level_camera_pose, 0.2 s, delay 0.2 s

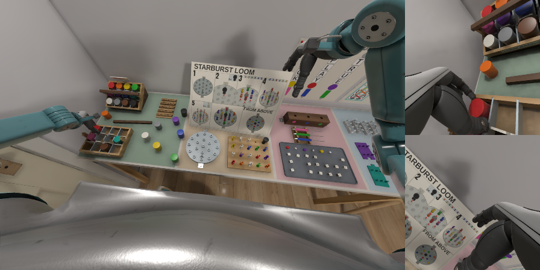R 271 272 351, 0 100 0, 11 0 99, 96, tips 15 -12 123, 21 106 124, 4 106 125. L -523 554 358, 0 100 0, 62 0 -78, 26, tips 15 -18 124, 15 -75 126, 7 -44 67. Base. Camera 603, 0 87 50, 100 0 0
R568568338500600500511500599096t500500500i500500500m500500500 L369639340500600500562500422026t500500500i500500500m500500500 B500500500

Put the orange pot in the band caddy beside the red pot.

L369634341500600500563500422027i500500499m499500507
